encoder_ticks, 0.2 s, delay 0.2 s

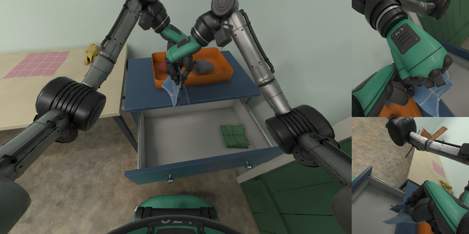R joints 64 15 -34 90 74 -98 -36, 507 -9 968, -2 0 -100, 1 100 0, 0, tips 15 33 124, 21 48 125, 3 48 126, -12 47 122, -28 49 109. L joints 76 3 -32 57 67 -97 -53, 595 -14 964, -2 1 -100, 1 100 1, 0, tips 10 -37 123, 22 -48 125, 3 -50 127, -13 -47 122, -28 -49 109. Torso joints 215. Base. Head 0 45. Camera 150 -3 1253, 58 0 -81, 0 -100 0
2778,2222,1657,3070,2889,927,1638,0,15,33,124,21,48,125,3,48,126,-12,47,122,-28,49,109,2915,2077,1686,2698,2805,947,1443,0,10,-37,123,22,-48,125,3,-50,127,-13,-47,122,-28,-49,109,215,0,0,2048,2049,2561

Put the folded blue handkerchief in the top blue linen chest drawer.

2779,2220,1654,3071,2887,927,1642,0,22,78,99,18,24,111,6,35,117,-12,47,122,-28,50,109,2914,2081,1689,2701,2807,945,1441,0,21,-76,100,18,-23,110,5,-34,118,-13,-47,122,-28,-50,109,215,4,-38,2036,2049,2560
